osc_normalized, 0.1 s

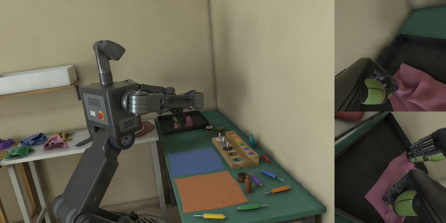R 538 42 21, 20 -19 -96, 63 77 -2, 0, tips 14 47 123, 22 51 126, 4 44 123, -13 47 122, -28 49 109. L 656 151 49, 1 0 -100, -91 -41 -1, 0, tips 12 -45 124, 22 -50 125, 3 -51 127, -13 -47 122, -28 -48 110. Base. Camera -694 -1220 663, 64 71 -29, 71 -69 -12

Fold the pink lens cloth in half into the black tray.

[-0.007, 0.008, 0.026, 0.000, 0.000, 0.000, 1.00, 0.000, 0.000, 0.000, 0.000, 0.000, 0.000, 0.000, 0.000, 0.000, 0.000, 0.000, 0.000, 0.000, 0.000, 0.000, 0.000, 0.000, 0.000, 0.000, 0.000, 0.000, 1.00, 0.000, 0.000, 0.000, 0.000, 0.000, 0.000, 0.000, 0.000, 0.000, 0.000, 0.000, 0.000, 0.000, 0.000, 0.000, 0.000, 0.000, 0.000]
